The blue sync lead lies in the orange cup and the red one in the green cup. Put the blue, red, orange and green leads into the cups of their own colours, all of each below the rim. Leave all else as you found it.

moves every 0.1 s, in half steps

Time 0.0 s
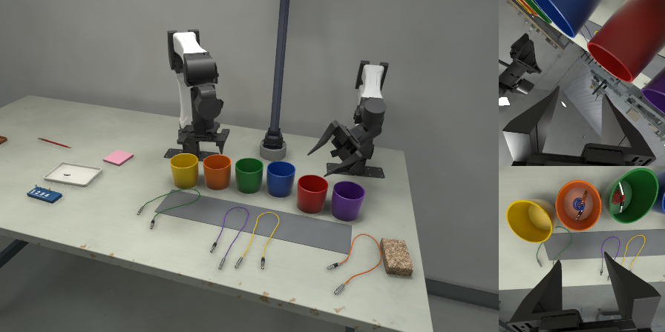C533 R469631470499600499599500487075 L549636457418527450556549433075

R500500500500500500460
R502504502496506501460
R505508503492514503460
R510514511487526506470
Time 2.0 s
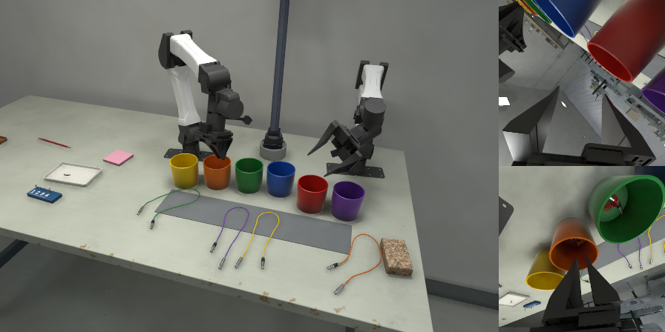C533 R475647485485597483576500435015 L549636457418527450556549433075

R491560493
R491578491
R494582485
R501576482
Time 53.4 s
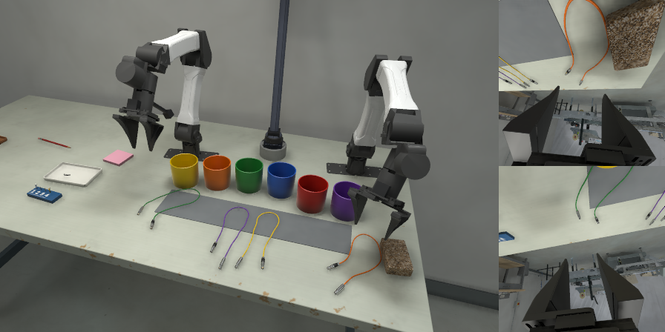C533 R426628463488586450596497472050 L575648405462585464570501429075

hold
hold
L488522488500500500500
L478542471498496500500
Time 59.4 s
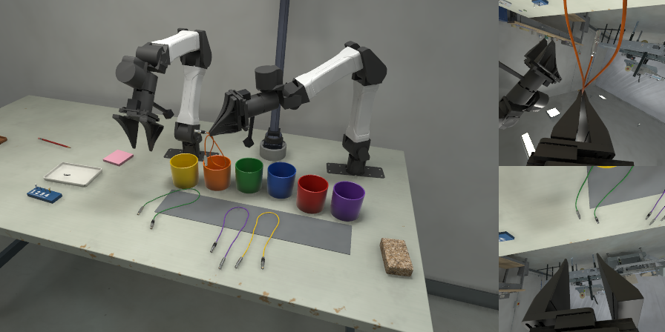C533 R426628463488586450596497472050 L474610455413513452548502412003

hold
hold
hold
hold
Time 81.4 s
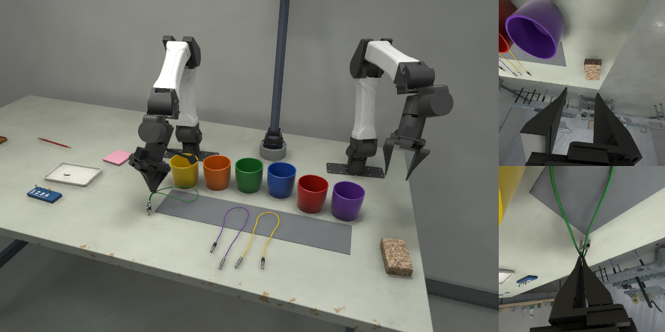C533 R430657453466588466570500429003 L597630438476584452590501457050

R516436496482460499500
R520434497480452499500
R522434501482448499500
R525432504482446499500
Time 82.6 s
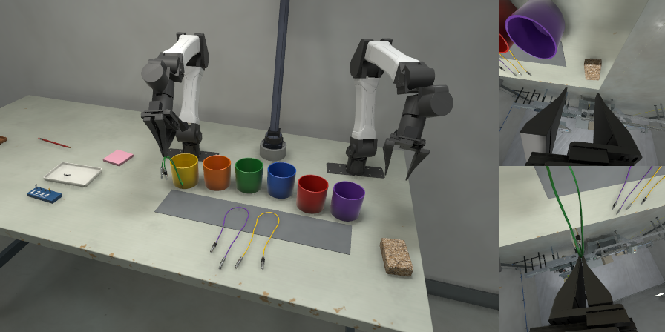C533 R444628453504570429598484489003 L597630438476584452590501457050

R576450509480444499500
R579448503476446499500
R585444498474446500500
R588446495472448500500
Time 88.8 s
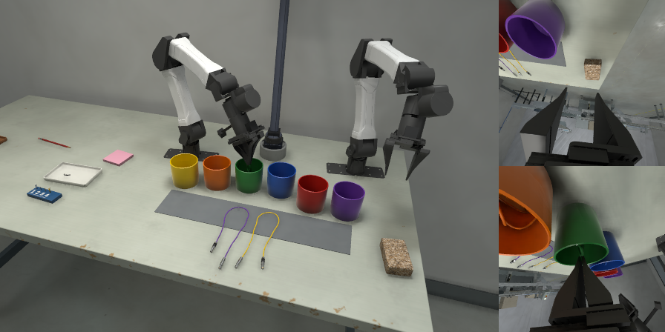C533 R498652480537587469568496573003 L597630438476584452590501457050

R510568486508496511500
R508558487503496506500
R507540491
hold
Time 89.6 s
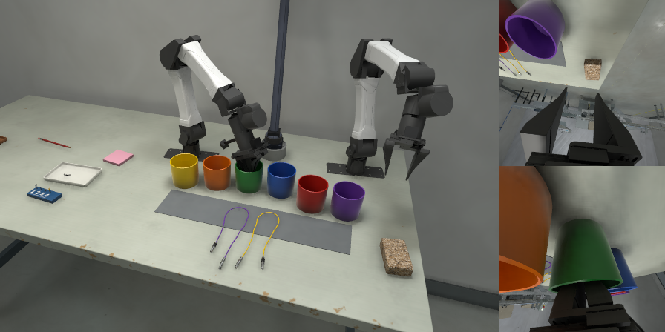C533 R499662479533590473568497574003 L597630438476584452590501457050

hold
R502502498500498500500
R502500498
R501486504502498500500
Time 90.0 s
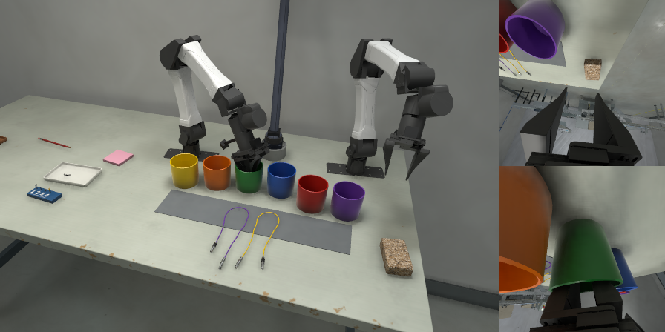C533 R499663479533591473568497574018 L597630438476584452590501457050

R500462514506500499500
R493434521508500499500
R482414529508500499500
R460414546506498499500
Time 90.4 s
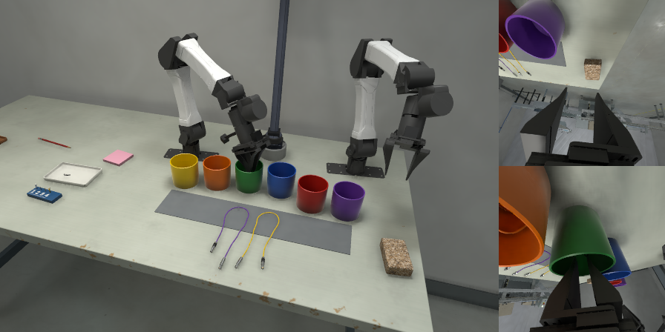C533 R499654478535589472567497574018 L597630438476584452590501457050

R441426565504498499500
R430444577504498499500
R430460577502498500500
R446480562504500501500
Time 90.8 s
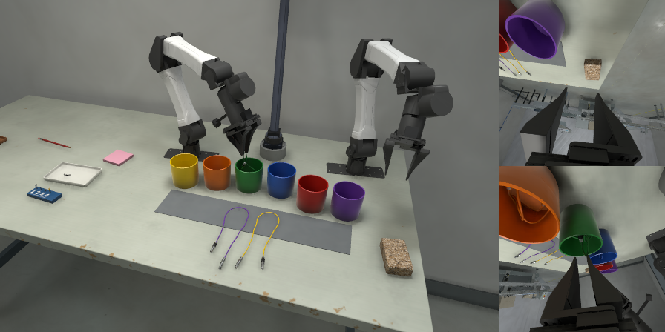C533 R492642485540587469566496575018 L597630438476584452590501457050

R464494544
hold
hold
hold
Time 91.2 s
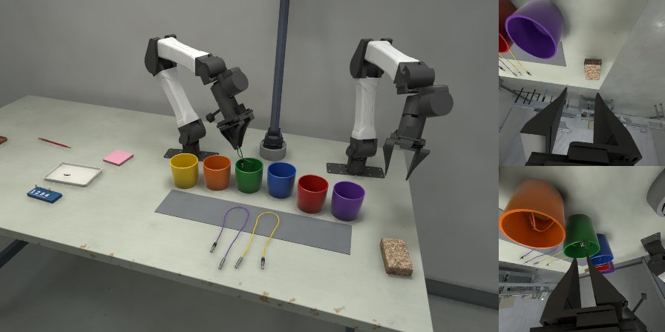C533 R488641490539587471566496575018 L597630438476584452590501457050

hold
R497502507502502500500
R497502505502502500496
R514498486
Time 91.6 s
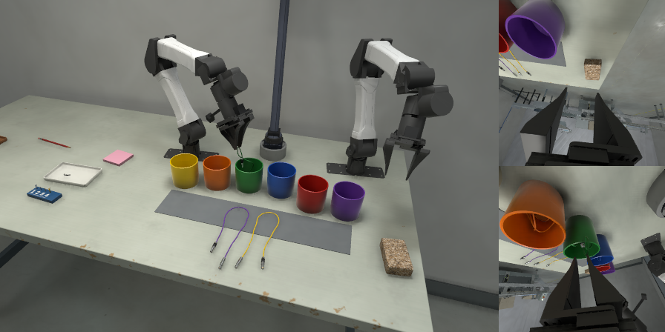C533 R488641490539587471566496575014 L597630438476584452590501457050

R541492462500506500500
R564494438
R576500422498506500500
R565526430498506500500
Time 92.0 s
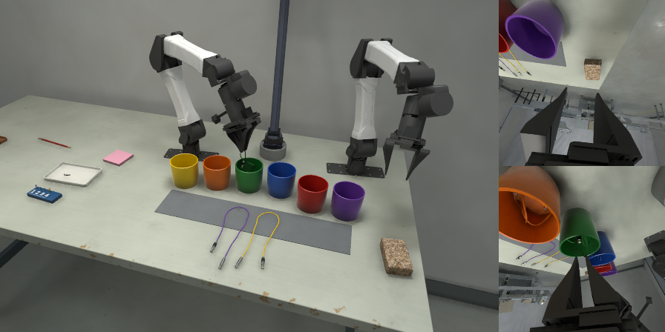C533 R494641485536589473567495574014 L597630438476584452590501457050

R543556451500506502500
R520576473500504502500
R506586487500504502500
R505582489498502500500
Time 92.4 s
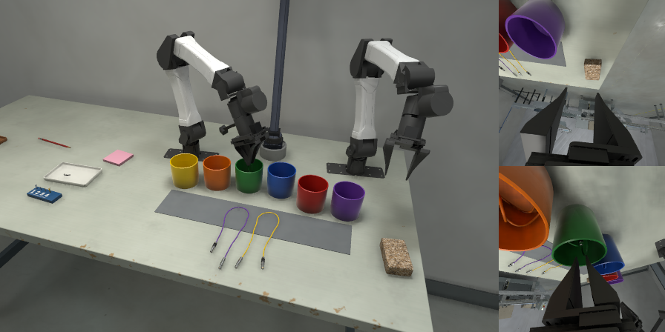C533 R498652481533591475568496573014 L597630438476584452590501457050

R506574489
R508554487
R510530484
hold
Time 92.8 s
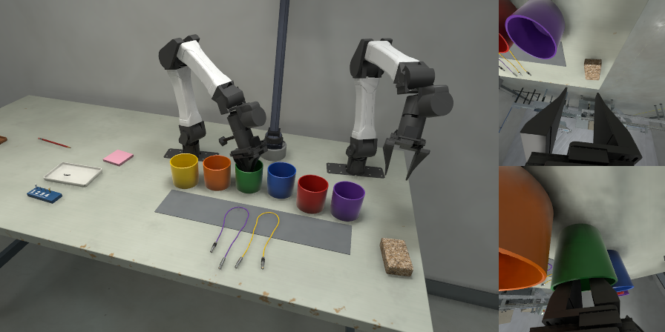C533 R498662481532591475568496573014 L597630438476584452590501457050

R508502487495500497493
R505500491496500499493
R503500493498500500495
hold
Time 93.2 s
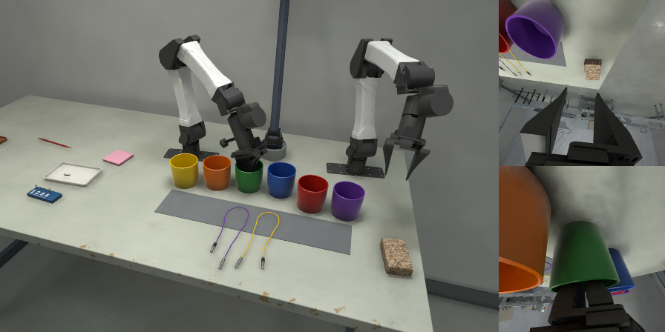C533 R498662480533591474568496573000 L597630438476584452590501457050

hold
hold
hold
hold
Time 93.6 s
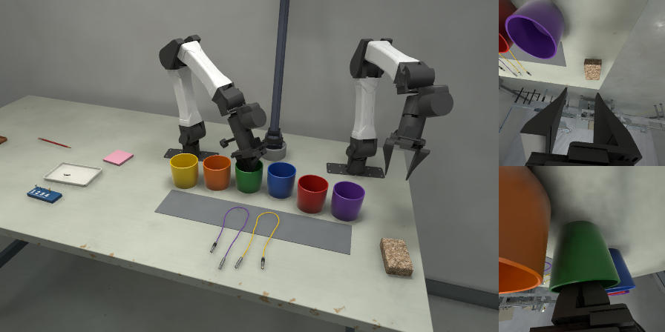C533 R499662480533591474568496573000 L597630438476584452590501457050

R501500496498500498518
hold
hold
hold
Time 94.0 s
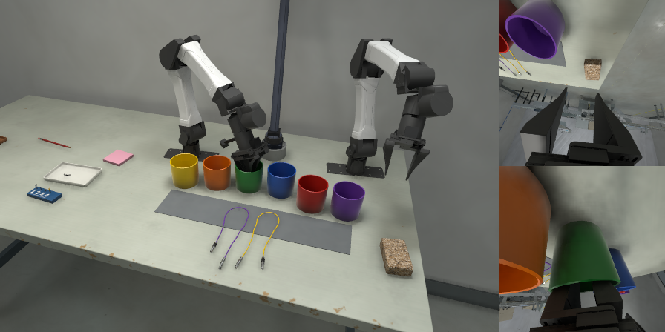C533 R498662480533591474568496573018 L597630438476584452590501457050

R502496498
R498480502500500500500
R493460507
R490440514502498500500
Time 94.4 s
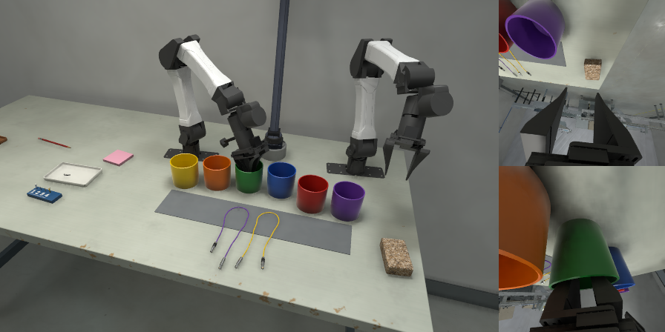C533 R499660479534590473568496573018 L597630438476584452590501457050

R485430522502496500500
R480432527
R476440530504496501500
R478458527
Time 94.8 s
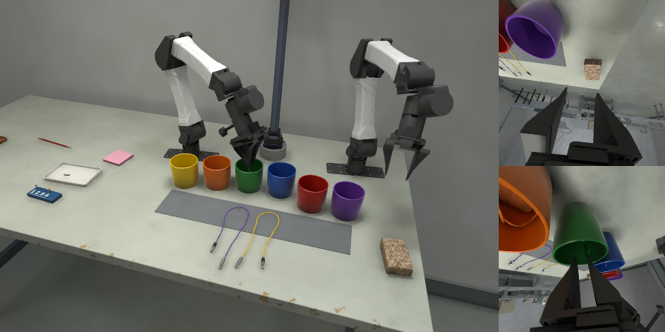C533 R498649480537588471568496574018 L597630438476584452590501457050

hold
hold
R492500513505496503500
hold
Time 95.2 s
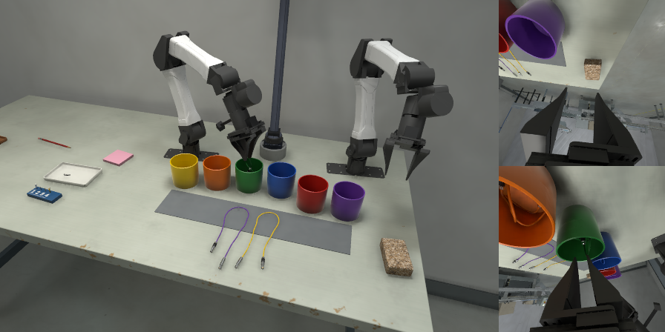C533 R496647482536589473568495574018 L597630438476584452590501457050

hold
R499498504
hold
hold
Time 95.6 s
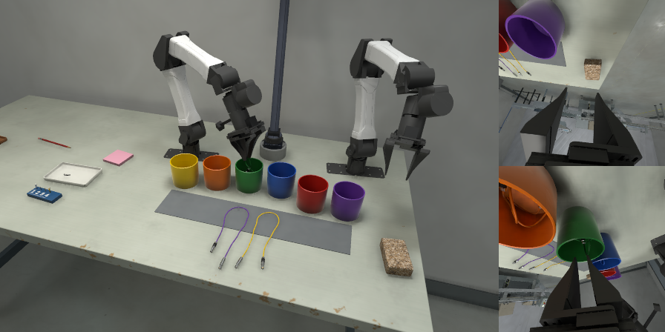C533 R496647483535590473567495574018 L597630438476584452590501457050

hold
hold
hold
hold
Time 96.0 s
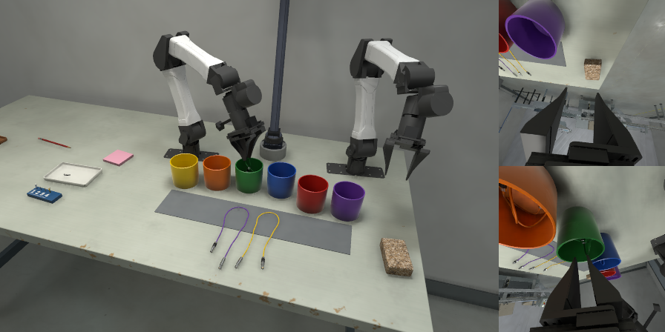C533 R496647483535590473567495574018 L597630438476584452590501457050

hold
hold
hold
hold
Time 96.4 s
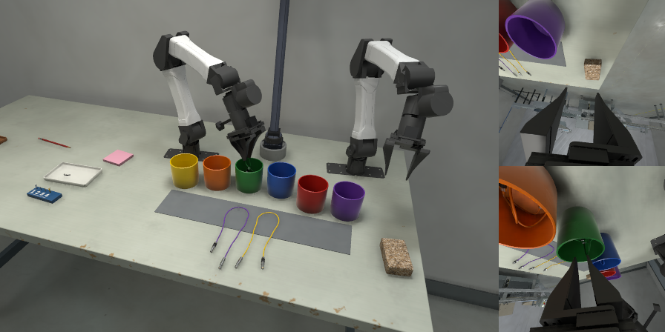C533 R496647483535590473567495574018 L597630438476584452590501457050

hold
hold
hold
hold
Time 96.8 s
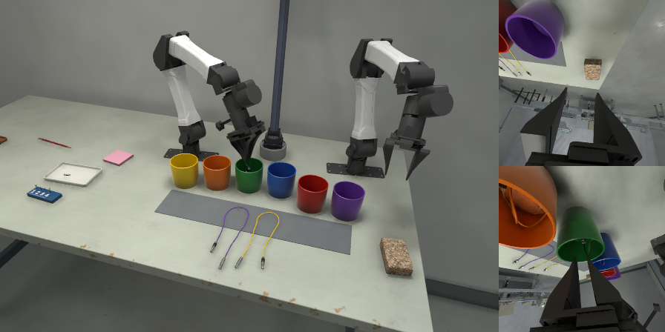C533 R496647483535590473567495574018 L597630438476584452590501457050

hold
hold
hold
hold
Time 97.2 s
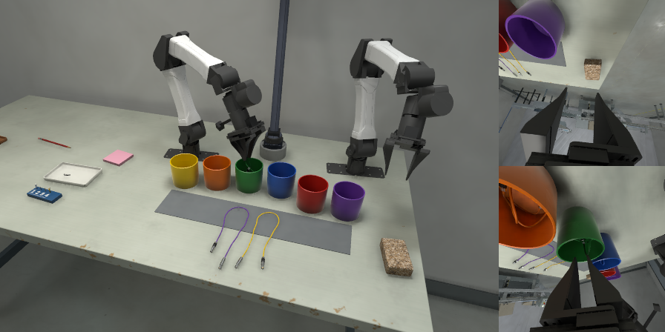C533 R496647483535590473567495574018 L597630438476584452590501457050

hold
hold
hold
hold
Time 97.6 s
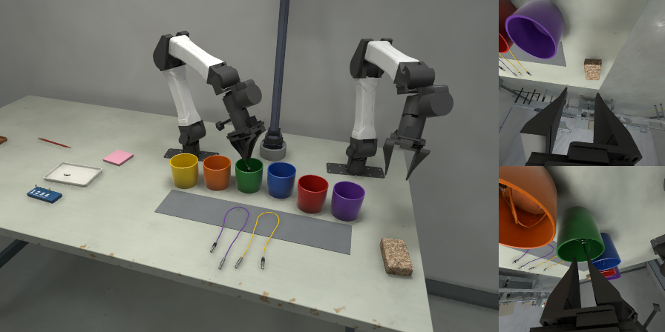C533 R496647483535590473567495574018 L597630438476584452590501457050

hold
hold
hold
hold
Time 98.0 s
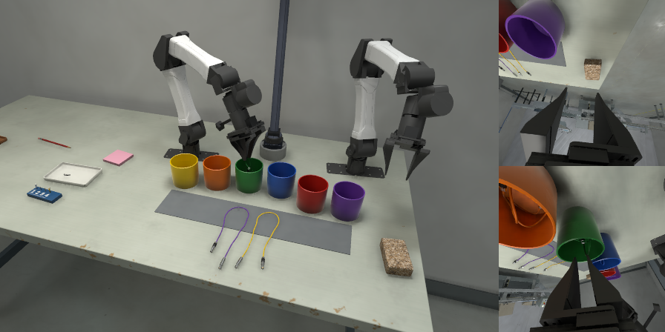C533 R496647483535590473567495574018 L597630438476584452590501457050

hold
hold
hold
hold
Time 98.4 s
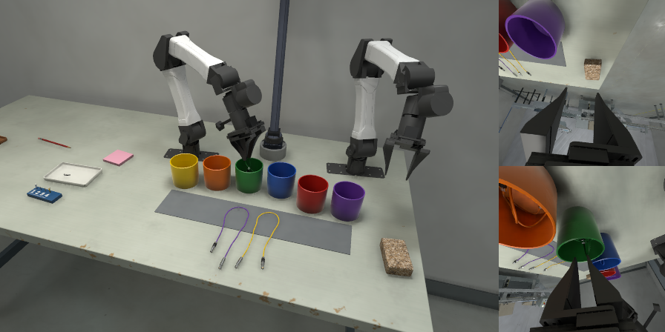C533 R496647483535590473567495574018 L597630438476584452590501457050

hold
hold
hold
hold
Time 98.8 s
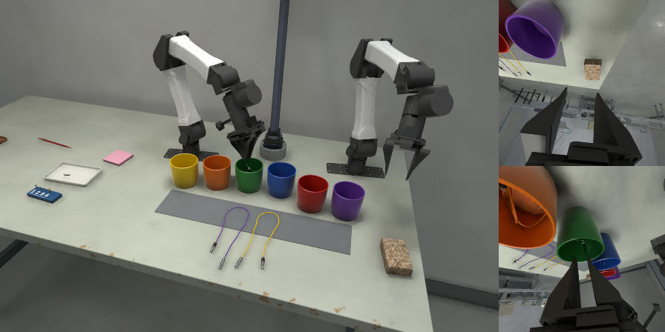C533 R496647483535590473567495574018 L597630438476584452590501457050

hold
hold
hold
hold
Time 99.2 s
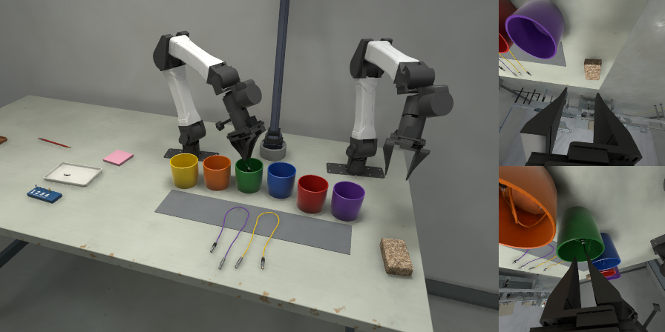C533 R496647483535590473567495574018 L597630438476584452590501457050

hold
hold
hold
L496500501500500500476
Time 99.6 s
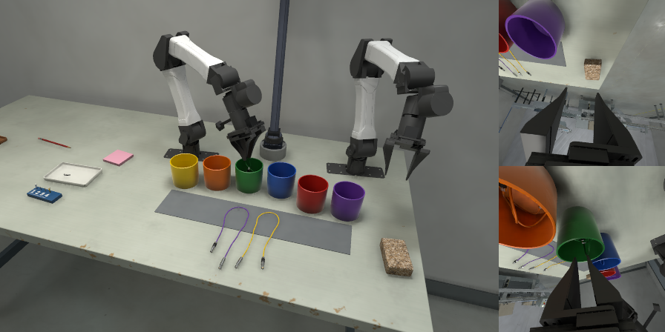C533 R496646483536590473567495574018 L597630438476584452590501457050

L477500507495504505500
R500496502500496498500 L452502515489506510500
R504488497495494491500 L422502533486512514500
R507474493488492484500 L400504547482518517500
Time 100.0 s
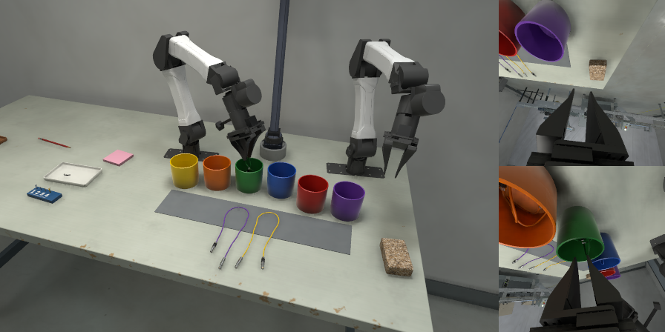C533 R496646483536589473567495574018 L592631441472583451588501453026

R509460491480488475500 L387502555482520517500
R508448489475484467500 L383504555482520517500
R508438487471480464500 L380504554480518517500
R506432487468478462500 L382506551480516517500
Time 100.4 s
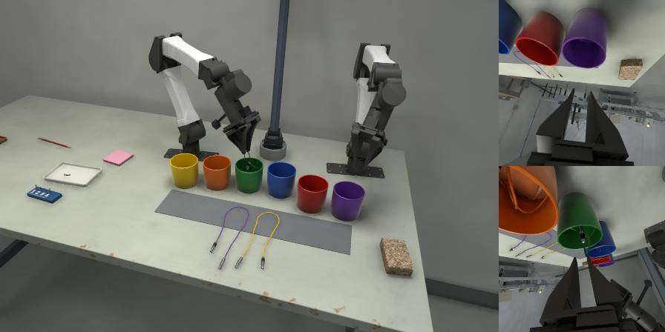C533 R495640482548581467564493577018 L574632451458576450579503439026

R508432489468476462500 L380504552481514519500
R509434491469476464500 L380504550479512521500
R511442494473478468500 L377500546479510521500
R512452496476480473500 L377498542479510523500
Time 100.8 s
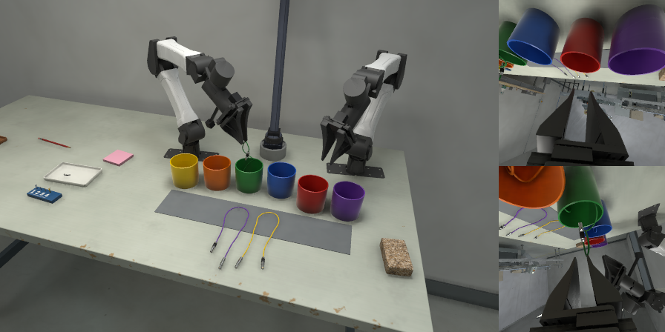C533 R494631480563567461557494582018 L555635462445569453567504426026

R512464496 L376494540479508523500
L377492542477508525500
L377490546478510527500
R508492499 L380486548480510529500
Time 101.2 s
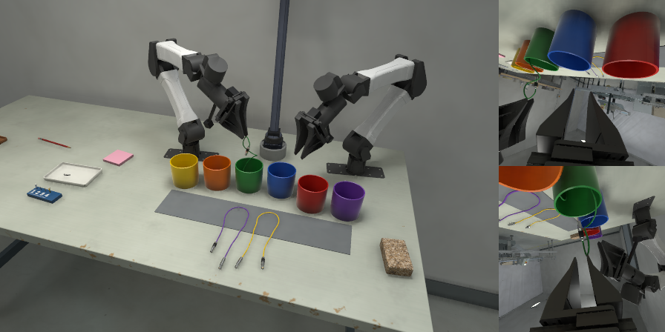C533 R495627480570560460553495585018 L537637473434561457556503417026

L380480548480512529500
L380476548482512531500
L390476538482512527500
L407476528483510523500
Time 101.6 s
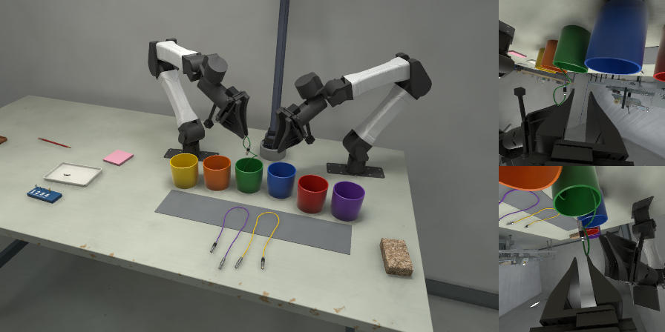C533 R495627480570559461552495585018 L521638482424552461546501411026

L435476511487506520500
hold
L477478493492500511500
hold
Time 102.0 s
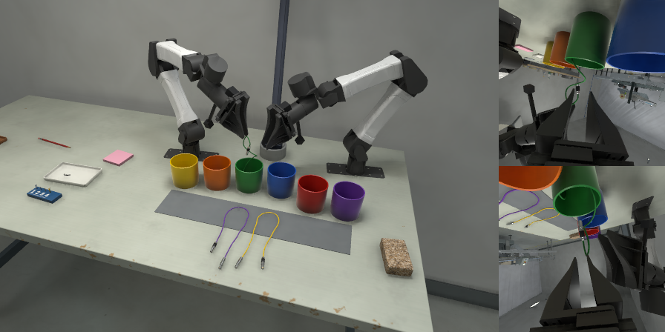C533 R495627480570559461552495585018 L513636484420545461544500410026

hold
hold
hold
hold
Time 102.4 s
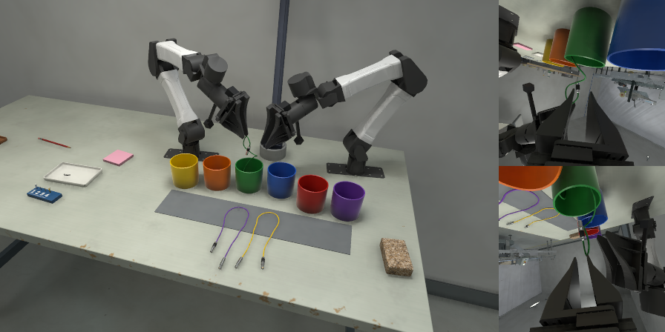C533 R495627480570559461552495585018 L513635484420544460544499410026

hold
hold
hold
hold
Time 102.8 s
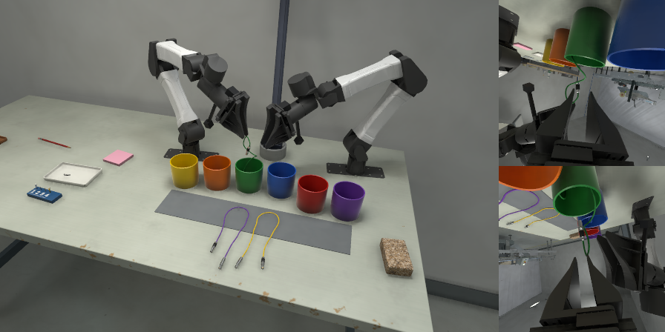C533 R495627480570559461552495585018 L513635484420544460544499410026

hold
hold
hold
hold
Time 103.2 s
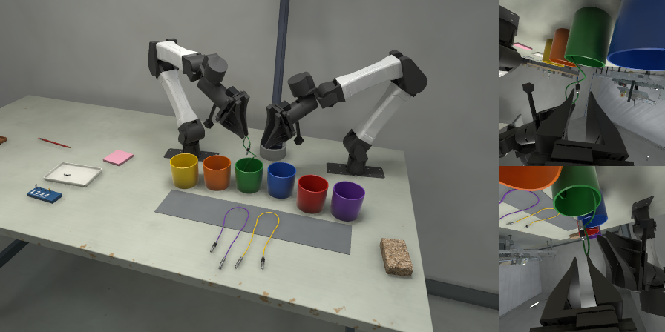C533 R495627480570559461552495585018 L513635484420544460544499410026

hold
hold
hold
hold
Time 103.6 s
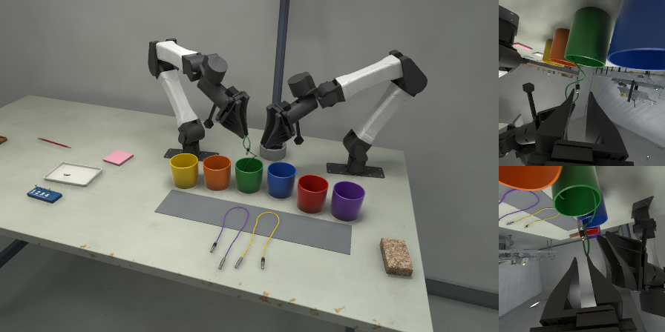C533 R495627480570559461552495585018 L513635484420544460544499410026

hold
hold
hold
hold
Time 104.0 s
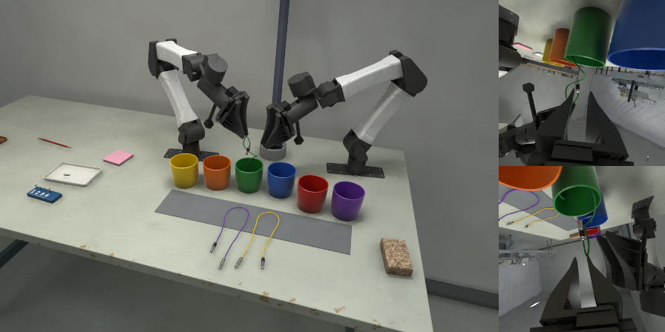C533 R495627480570559461552495585018 L513635484419544460544499410026

hold
hold
hold
hold
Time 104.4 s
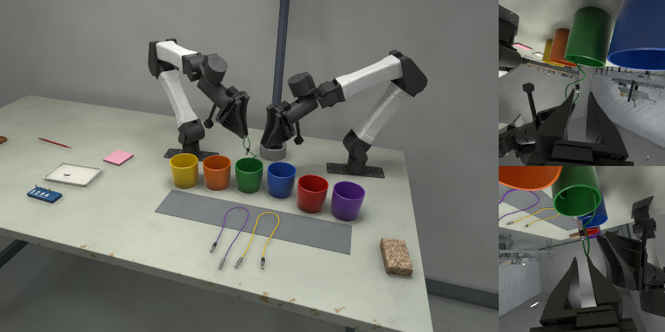C533 R495627480570559461552495585018 L513635484419544460544499410026

hold
hold
hold
hold
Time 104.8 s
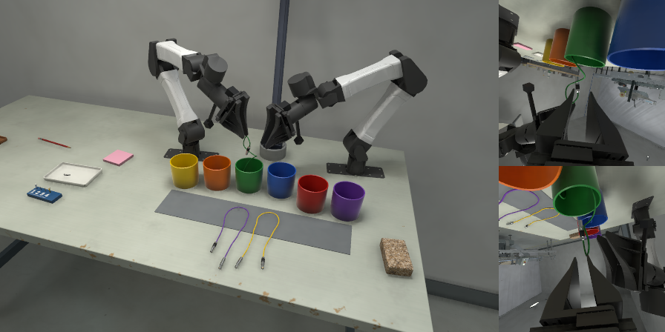C533 R495627480570559461552495585018 L513635484419544460544499410026

hold
hold
hold
hold
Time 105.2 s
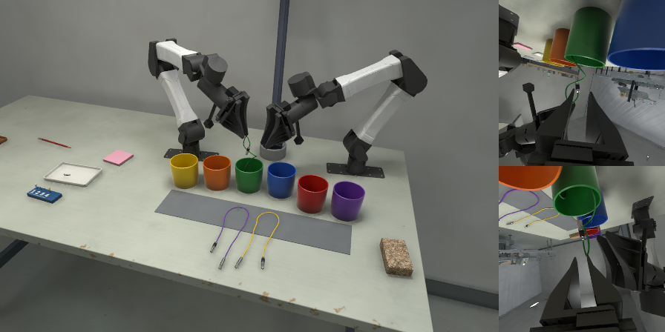C533 R495627480570559461552495585018 L513635484419544460544499410026

hold
hold
hold
hold
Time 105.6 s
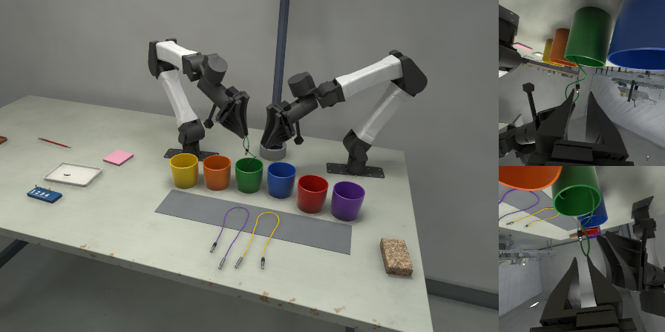C533 R495627480570559461552495585018 L513635484419544460544499410026

hold
hold
hold
L487498494495498507495
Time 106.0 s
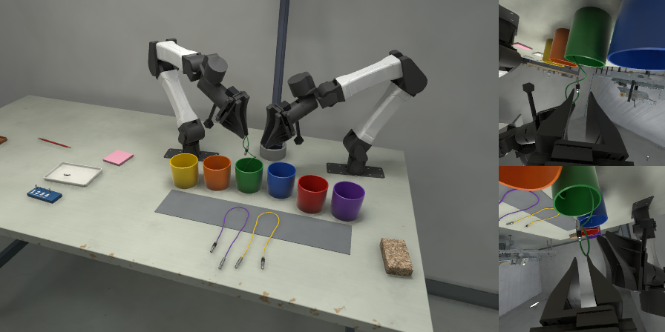C533 R495627480570559461552495585018 L513635484419544460544499410026

L478500487490498512500
L465498481486498518500
L454488474483498523500
L442474474484500527500
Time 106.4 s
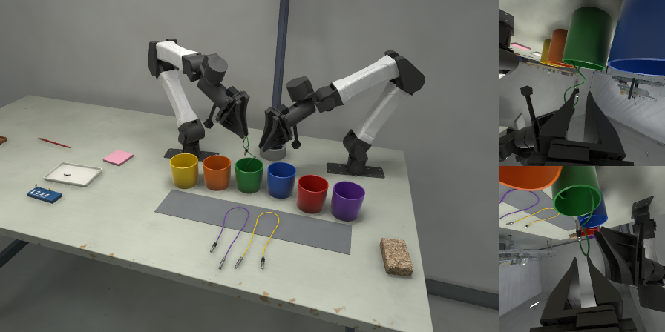C533 R495627480570559461552495585018 L510638483419541459545498411021

L438464475486502528500
L442464478
L449468483495504519500
L462474489
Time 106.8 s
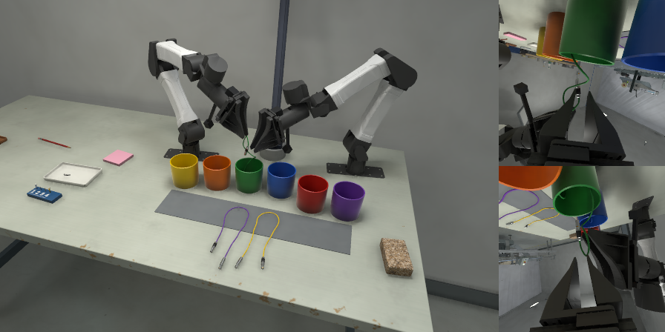C533 R495627480570559461552495585018 L503636479416532457545497411021

hold
hold
hold
L487490496
